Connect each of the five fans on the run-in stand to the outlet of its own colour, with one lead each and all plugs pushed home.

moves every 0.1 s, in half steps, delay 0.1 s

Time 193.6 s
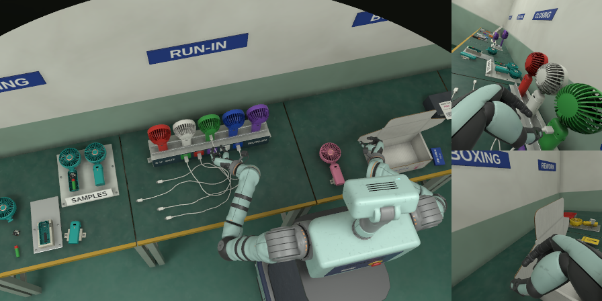C566 R654908442460562567586501551014t513521605i513558605m506537562e714912375 L504919438485536592598491520011t513477604i513444606m505464562e515917335

L539444429478526505500
L541442428478526505500
L539444431478526505500
L530456445484520505500
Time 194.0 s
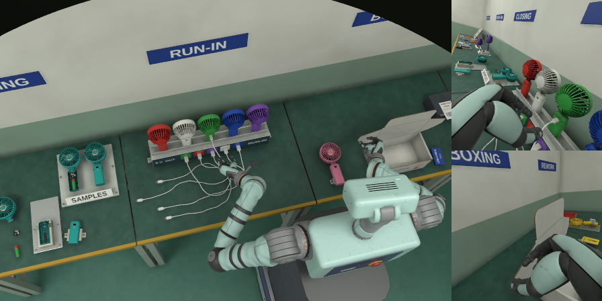C566 R654908443460562567586501551014t513521605i513558605m506537562e714912375 L513908422500551586600497502011t513477604i513444606m505464562e506911324

L523470463488514504500
L517480481492510502500e557548486
L504490490e595578486
Le556542492
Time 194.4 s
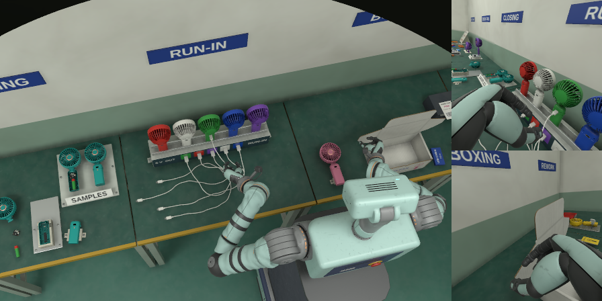C566 R654908442460562567586501551014t513521605i513558605m506537562e714912375 L518903415508558581600498492011t513477604i513444606m505464562e506911320

hold
hold
hold
hold
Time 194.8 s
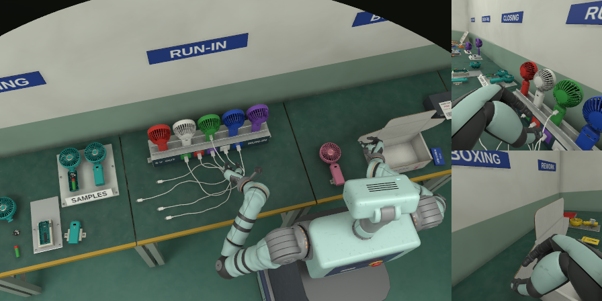C566 R654908442460562567586501551014t513521605i513558605m506537562e713912375 L518903414507558581600499492011t513477604i513444606m505464562e513916319

hold
L502496500
hold
hold
hold
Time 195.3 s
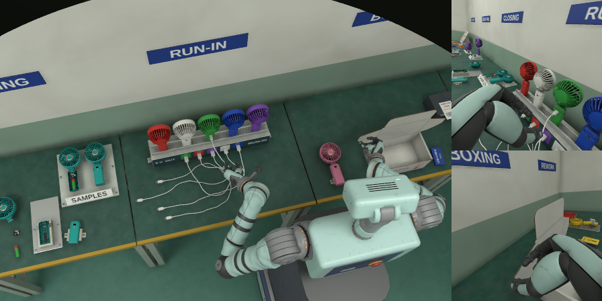C566 R654908442460562567586501551014t513521605i513558605m506537562e713912375 L518903415507558581600499492011t513477604i513444606m505464562e513916319

B500502500
B500508500
B500515500
B500523500
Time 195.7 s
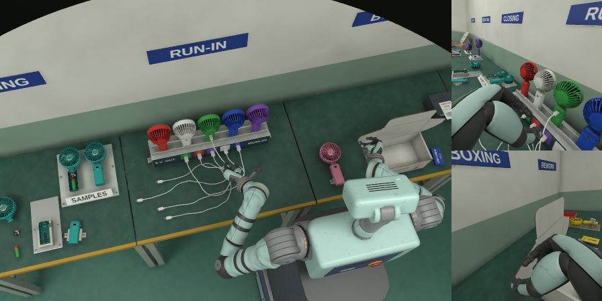C566 R653909442459562567586501551014t513521605i513558605m506537562e712912375 L517902414507558581600499492011t513477604i513444606m505464562e512916319

B500530500
B499536500
B499542500
B500547500
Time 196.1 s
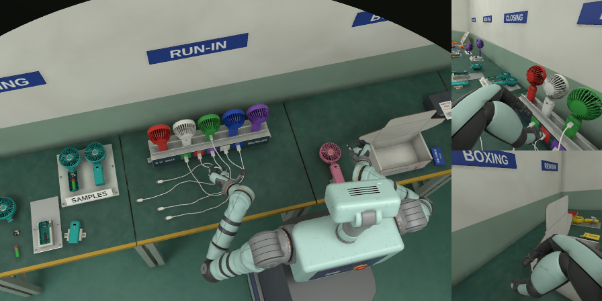C566 R641909439460562567586501551014t513521605i513558605m506537562e700912372 L504903412507558581600499492011t513477604i513444606m505464562e499916315

B500552500
B499557500
B499562499
B500565499
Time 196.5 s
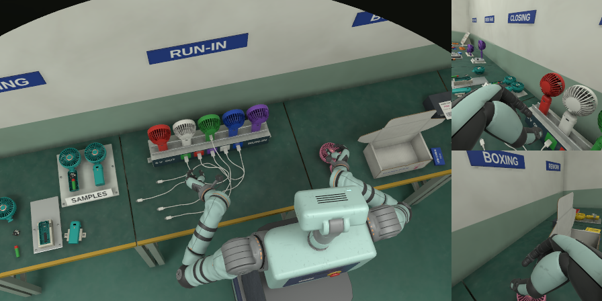C566 R616909434459562567586501551014t513521605i513558605m506537562e677912367 L479902406507558581600499492011t513477604i513444606m505464562e477916310

B500567500
B499569500
B499570500
B499571500
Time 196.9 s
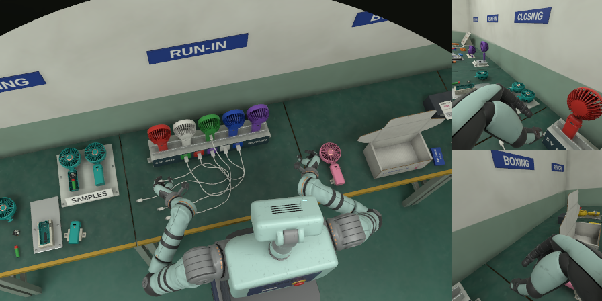C566 R586908426460562567586501551014t513521605i513558605m506537562e649912360 L449903399507558581600499492011t513477604i513444606m505464562e448916304

B499570500
B500569500
B500567500
B499564500
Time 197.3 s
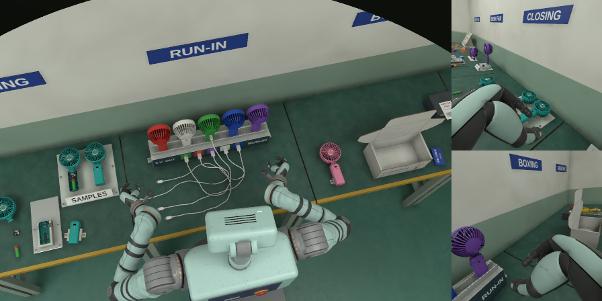C566 R555908419460562568586501551014t513521605i513558605m506537562e618912353 L418903392507558581600499492011t513477604i513444606m505464562e418916297

B499562500
B500558499
B500553499
B499547500
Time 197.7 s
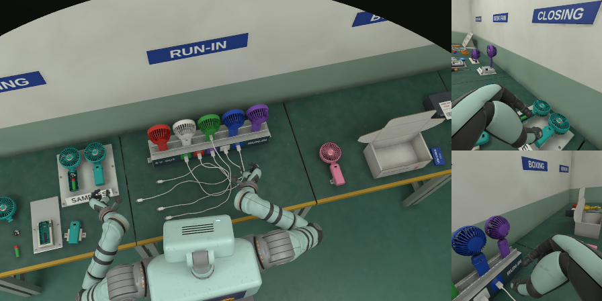C566 R529908413460562568586501550014t513521605i513558605m506537562e591912347 L392903386508558581600499492011t513477604i513444606m505464562e391916291

B499542500
B500536500
B500530500
B500523500
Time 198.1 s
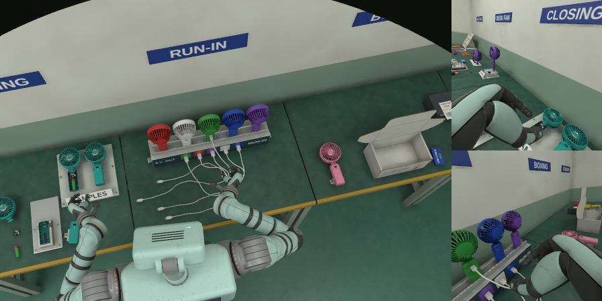C566 R512908409460562568586501550014t513521605i513558605m506537562e573912342 L375903382507558581600499492011t513477604i513444606m505464562e372916287

B500516500
B500508500
hold
hold
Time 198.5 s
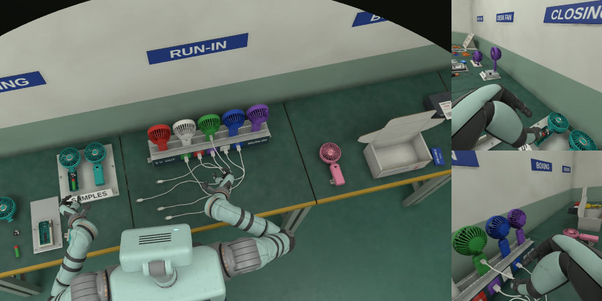C566 R506908408460562568586501550014t513521605i513558605m506537562e566912341 L369903380508558581600499492011t513477604i513444606m505464562e365916285

hold
hold
hold
R480514503500488500500t500502500
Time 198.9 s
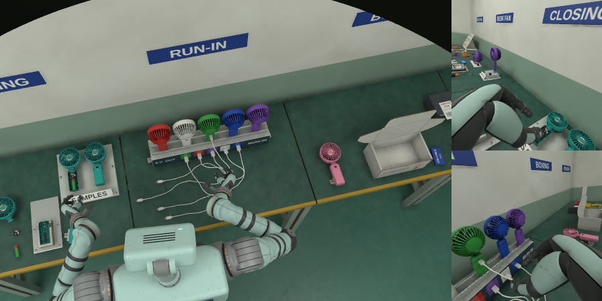C566 R507909408460562568586501550014t513521605i513558605m506537562e566912341 L370903381507558581600499492011t513477604i513444606m505464562e365916285

R464532511500474500500t500503499
R459542514500466500500t500507498i500495499m500500499
R457546514500464500500t500501500i500497501m500500501
R455546514500464500500t500503500i500498500m499500500
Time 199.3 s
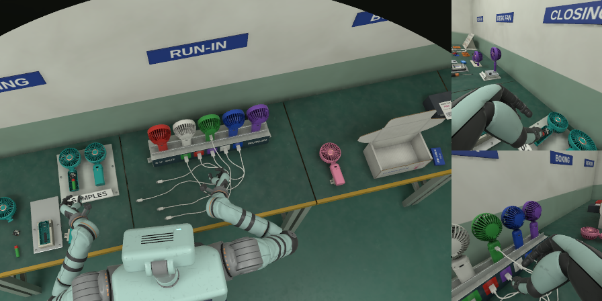C566 R499916411448562559575500566009t513525604i513556605m506537562e567912339 L370903381507558581600499492011t513477604i513444606m505464562e365916285

R453544516500464500500t501507498i501493498m500500498
R451544516500464500500t500498500i499500500m500500501
R451544516500464498500i499502501m500500501
R453544516500464498500
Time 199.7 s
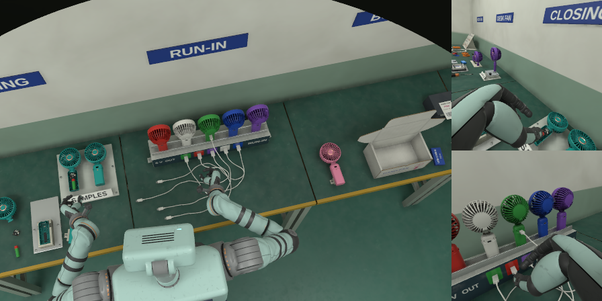C566 R488927414435563543555500583005t513527603i513553605m505537562e568911340 L370903381507558581600499492011t513477604i513444606m505464562e365916285

R455544516500464500500
R453544516500464500500
R451544516500464500500e496472558
R449544516500464500500e500436596
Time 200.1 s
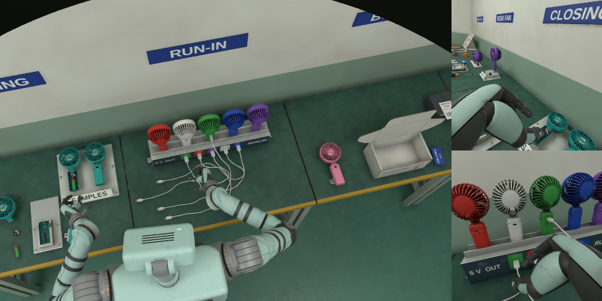C566 R477938417426563524531499595010t513523604i512556606m505537562e566910346 L370903381507558581600499492011t513477604i513444606m505464562e365916285

R453546516500464500500e492422608
R457546518498464498500e474434595
R457544518498464498500e459454576
R455542516498464498500e448472560
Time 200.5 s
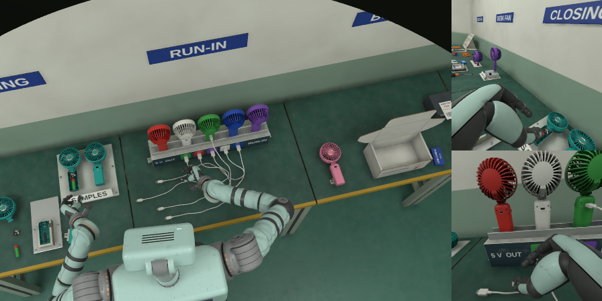C566 R467947420423563507508499600011t513523604i512556606m505537562e563897366 L370903381507558581600499492011t513477604i513444606m505464562e365916285

R455540516500466498500e442484548
R461534513500470498500
R470526509500476498500
R484514505
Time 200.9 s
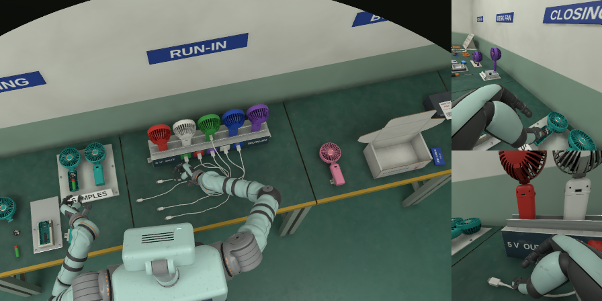C566 R457957424425564485480500598011t513523604i512556606m505537562e551894376 L370903381507558581600499492011t513477604i513444606m505464562e365916285

R496502500
R500498498500500500500
hold
hold
